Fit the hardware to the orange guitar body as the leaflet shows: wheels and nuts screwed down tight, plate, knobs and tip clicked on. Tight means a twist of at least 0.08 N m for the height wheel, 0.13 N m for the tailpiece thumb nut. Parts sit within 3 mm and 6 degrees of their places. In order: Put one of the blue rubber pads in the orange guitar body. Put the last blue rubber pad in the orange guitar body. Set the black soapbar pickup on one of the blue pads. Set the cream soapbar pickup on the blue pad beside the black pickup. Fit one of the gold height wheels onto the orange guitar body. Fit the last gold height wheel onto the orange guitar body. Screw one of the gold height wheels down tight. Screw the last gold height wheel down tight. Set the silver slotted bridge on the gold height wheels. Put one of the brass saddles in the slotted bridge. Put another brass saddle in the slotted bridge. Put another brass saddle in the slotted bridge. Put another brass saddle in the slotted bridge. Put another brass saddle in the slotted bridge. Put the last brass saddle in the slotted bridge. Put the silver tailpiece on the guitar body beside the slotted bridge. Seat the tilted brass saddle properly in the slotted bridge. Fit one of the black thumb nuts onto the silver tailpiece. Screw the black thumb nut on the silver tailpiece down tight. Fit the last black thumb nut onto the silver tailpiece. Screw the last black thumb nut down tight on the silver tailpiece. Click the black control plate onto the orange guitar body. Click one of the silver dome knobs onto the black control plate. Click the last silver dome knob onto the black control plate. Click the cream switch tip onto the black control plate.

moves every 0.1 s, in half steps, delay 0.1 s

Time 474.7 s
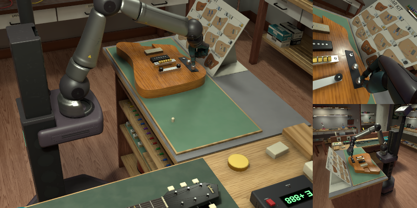C535 R545718638500600500537500593000t514541623i518549625m506544571r491540563l479539556e459634590

R498512498t500501499m500500497r500500497l500500498
R498516498t501502499m500500497r499501498
R500518498t501503499m500500499
R500520496t501509498i501495498m500500501r500501501l500500501
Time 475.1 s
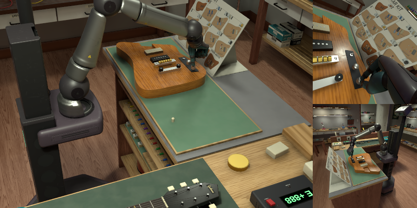C535 R545719639501600500537499593000t514537624i517549625m506544567r490540560l479540554e459634591

R499524494t502519493i503486493m500500501r500501500
R499530494t504527488i505478488m500501499r500501499l500501499
Rt504526489m500500497r500501498l500501498
Rt503521492i503483492m500500497r500501498
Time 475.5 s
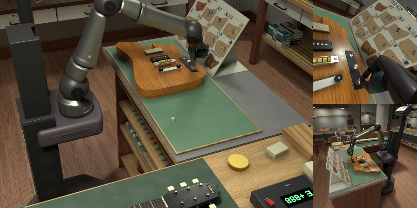C535 R545719639501600501537499593000t514538624i517548624m506544567r490542560l479540554e459634591

Rt503515495i502488495
R499530492t502510497i501495498m500500501
Rt502508498i499496498m500500503r500499502l501499502
Rm500500504r500499503
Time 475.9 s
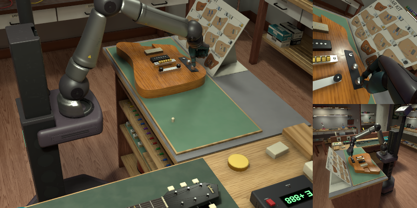C535 R545719639501600501537498593000t514538624i519547624m506544565r490542558l478541553e459634590

Rt502510497i500496498
R499520492t503511497i501495498l500500501
R499510492t503513496i501493497
R499502492t503513496i501492497
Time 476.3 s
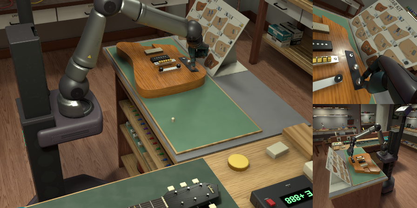C535 R545719639501600501537499593000t513538624i517547624m506544569r490541561l479540555e459634590

R499496494t503514495i502490496m500500499r500500499l500500499
R500494496t503515495i502489495
Rt503515495i502487495m500500499
Rt504516494i503486494m500500499r500500499
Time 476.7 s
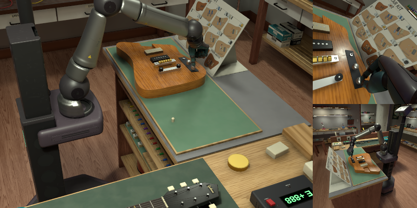C535 R545719638500600500537500593000t513540624i517548625m506544568r490541560l478540554e459634590

Rt504517494i503484493m500500498l500501499
Rt504518493i503483492
Rt504519493i503482492r499501499
Rt504516494i502486494
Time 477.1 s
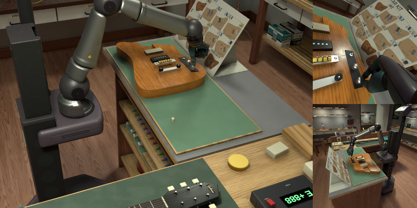C535 R545718638500600500537500593000t512540624i517548625m506544566r490541559l478541554e459634590

Rt504504498i500499499m500500503r500500502l501499502
Rt503490500i498515502m500500506r500499505l500499503
Rt502485500i497521501m500499507r500500504
Ri498517501m500500505r500501503l500500502
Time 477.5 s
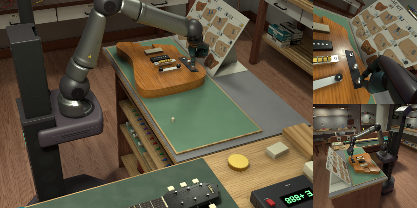C535 R545718638500600500537500593000t514539623i518551625m506544569r490541561l478540555e459634590

Ri498508500r500500502
Rt500498500l501500502
hold
R500508498r500499501
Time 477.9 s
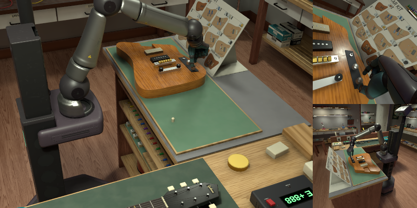C535 R545718638500600500537500593015t515525624i516568626m506544574r490541565l478540558e459634590

R500524498l500499501
R500530498r500499501
R498522498
hold
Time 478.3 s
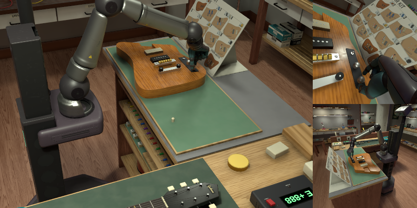C535 R545722638500600500537500593015t515526624i515568626m506544574r490540566l478539559e460634591

hold
hold
Rt500504501i500494500
Rt500511501
Rt500510500i500493499
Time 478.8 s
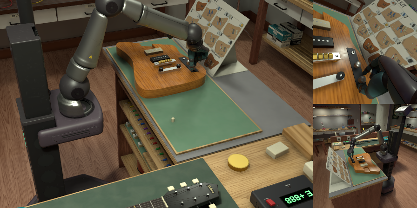C535 R545723638500600500537500593014t515526624i515567626m506544574r490540566l478539559e460635591

Rt500506500i500495500
Rt501504498i501494498
Rt501508497i502490497m500500498r500500498l501500498
Rt501513495i502487495m500500497r500500497
R498494498i502489496m500500497r500500497l501501497
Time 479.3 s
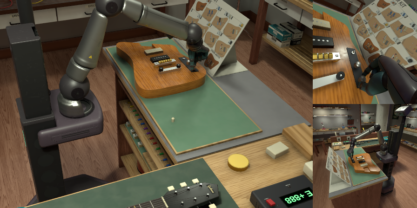C535 R545723638500600500537500593006t515531625i516560626m506544573r490540565l478539559e460635591

R498492498t501513496i502489496m500500497r500500497
Rt501512497m500500497r500500497l501501498
Rm500500497r500500497l500500498
hold
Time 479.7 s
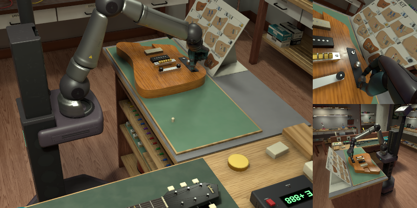C535 R545723638500600500537500593005t515532624i516560625m507544569r490540561l479540556e460635591

Rt501513496m500500497r500501497l500500498
hold
Rm500500497r500501498l500501498
Rt501506498i501494498m500500499l500500499
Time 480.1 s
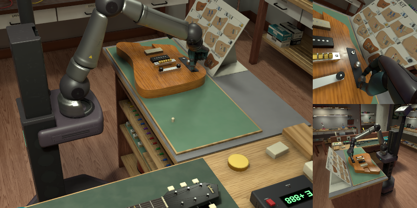C535 R545723638500600500537500593005t515532625i516560625m507544566r490541558l479540553e460634591

Rt500499500i500499500m500500502r500499501l500500501
Rt500498500i500502500m500500502
Rt500496500i500504500
Rt500494500i499507500m500500502r500500502l500500502
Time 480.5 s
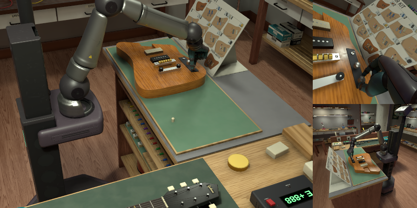C535 R545722638501600500537500593009t515529625i516562626m507544567r490540559l478540553e460634590

Rt500495500m500501503r500500503l500500503
Rt500498500i499503500m500501504r500500504l500500503
Rr500500504
R500488498r500501503l500500502
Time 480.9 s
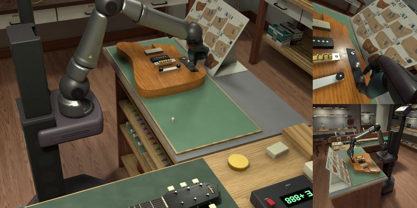C535 R545722638500600500537500593017t515525625i515568626m507545570r490540562l478540556e460634591

R500470498m499500502r500500502
R498462498r500500502
R498472498l501499502
R498486498m500499501
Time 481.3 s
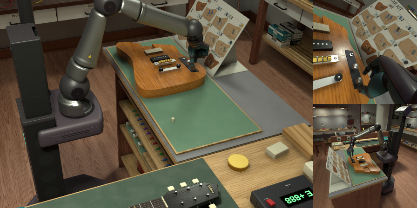C535 R545718638500600500537500593017t515525625i515568626m506545572r490540566l478540558e459634590

hold
Rm500499501
Rm500500501
R497498494t500502500i500498500m500500501
R491492477t500506499i500494499m501500500r500500499l500500499
R484486454t500501500i500499500m500500501r499500500l501500500
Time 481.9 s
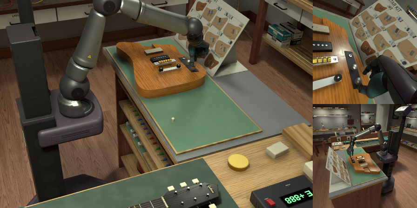C535 R545717638500600500537500593015t515525625i515568626m506544574r490540566l479539560e458634590

R474488418t500505499i500495499m500500499r500500499l500500499
R465492391502500500500t500500501i500501500m500500501r500500501l500500501
R461502372t500499500
R455506362t500499500m500500501
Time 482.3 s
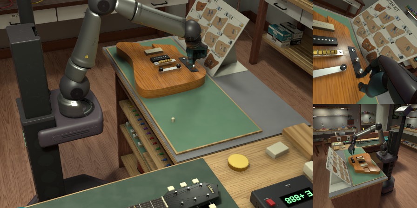C535 R541715627501600500537500593009t515530624i516564625m506543574r490540566l479539559e454631586

R455512360502500500500
R453514359
R453518359
R455518358502500500500
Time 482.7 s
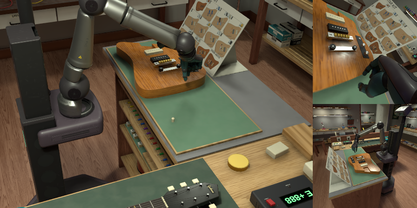C535 R534717604501600501537498593011t515529624i516566625m507543575r490540567l479539560e447629580

R455520358
R455522360e510502485
R456526364502498500500r500500499
R457528374
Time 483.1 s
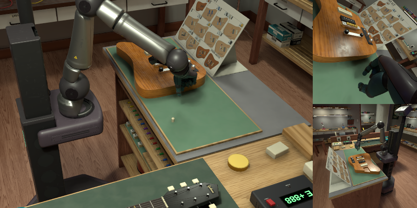C535 R527721580502600502537497593011t515529624i516566625m507543575r490540567l479539560e446629576

R463530394
R472530419
R484520452
R491510479
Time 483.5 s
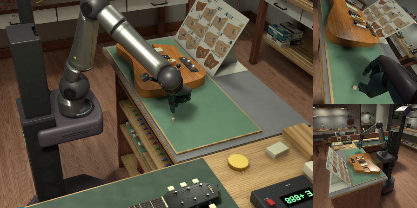C535 R521726561502600503536496593011t515529624i516566625m507543575r490540566l479539560e451630572

hold
R498500500
hold
hold
hold
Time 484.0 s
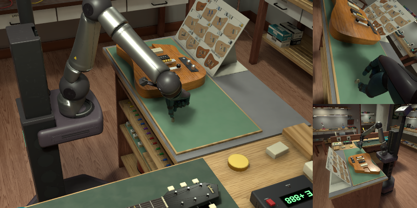C535 R520727558502600503536497593011t515529624i516566625m507543575r490540566l479539560e452630572

hold
hold
R498498502
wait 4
R500518498
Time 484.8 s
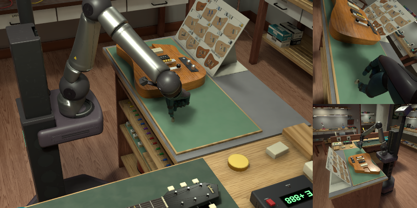C535 R520727558501600503536497593011t515529624i516566625m507543575r490540566l479539560e452630572

R500538498
R500548498
R500542498500502500500
R498526500
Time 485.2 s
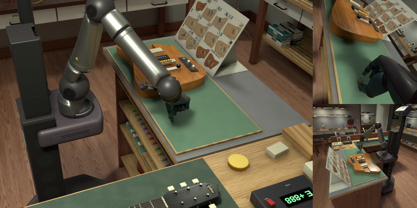C535 R521733558501600503536497593011t515529624i516566625m507543575r490540566l479539560e455631571

hold
R498502500500500500500
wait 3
R496500498
hold
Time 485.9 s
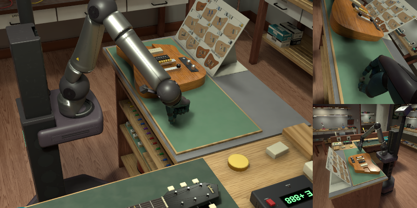C535 R521735558501600503537497593011t515529624i516566625m507543575r490540566l479539560e457632570

hold
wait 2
Rt500504500i500496500
hold
Rt500504500i500496500
